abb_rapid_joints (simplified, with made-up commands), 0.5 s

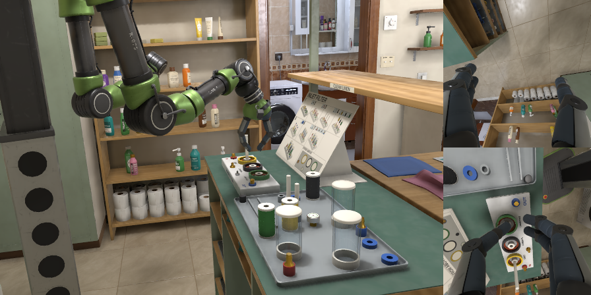R joints -21 7 100 -21 -82 -142, 517 -86 1019, -12 2 -99, -94 32 12, 20, tips 0 -19 146, 12 18 146, -12 18 147. L joints 32 -5 119 -41 -113 -83, 344 462 1051, 17 10 -98, -78 62 -7, 126, tips 0 75 145, 12 -74 147, -12 -74 147. Torso joints 806. Base. Camera -96 -1131 1345, 42 87 -26, 90 -44 -5
T_ROB_R: MoveAbsJ [-20.9,7.4,100.4,-21.3,-82.2,-142.4], v10, fine, tool0;
T_ROB_R: g_MoveTo 20.1;
T_ROB_R: Set_thumb [0.0,-19.1,145.7];
T_ROB_R: Set_index [11.5,18.2,146.3];
T_ROB_R: Set_middle [-11.5,18.1,146.5];
T_ROB_L: MoveAbsJ [31.8,-5.5,119.4,-40.6,-112.7,-82.6], v10, fine, tool0;
T_ROB_L: g_MoveTo 126.1;
T_ROB_L: Set_thumb [0.0,75.2,145.4];
T_ROB_L: Set_index [11.5,-74.1,146.5];
T_ROB_L: Set_middle [-11.5,-74.1,146.5];
Set_torso [806.2];
Set_base [0.0,0.0,0.0];

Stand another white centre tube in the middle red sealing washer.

T_ROB_R: MoveAbsJ [-2.5,2.5,103.8,-15.3,-76.5,-153.2], v300, fine, tool0;
T_ROB_R: g_MoveTo 19.8;
T_ROB_R: Set_thumb [0.0,-19.4,145.8];
T_ROB_R: Set_index [11.5,17.4,145.9];
T_ROB_R: Set_middle [-11.5,18.1,146.3];
T_ROB_L: MoveAbsJ [31.8,-5.5,119.4,-40.7,-112.7,-82.6], v10, fine, tool0;
